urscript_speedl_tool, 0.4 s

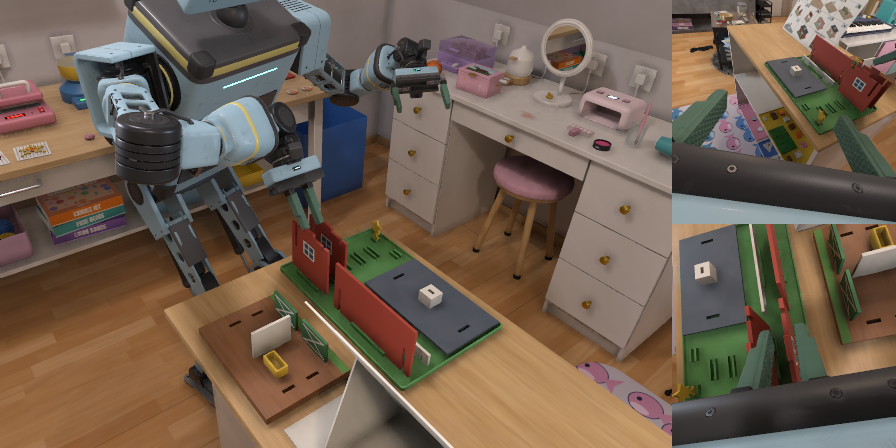R -28 623 905, 39 76 -51, -80 0 -60, 23. L 237 528 1291, 9 31 -94, -99 9 -7, 110. Base. Camera 1551, 2 57 82, 100 -4 0

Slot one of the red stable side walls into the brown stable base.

speedl(in_tool([-0.021, -0.002, 0.025, -0.03, -0.01, 0.01]), a=5) # right
rq_move(201) # right
speedl(in_tool([0.000, 0.000, 0.000, 0.00, 0.00, 0.00]), a=5) # left
rq_move(0) # left
set_base([0.000, 0.000, 0.000])
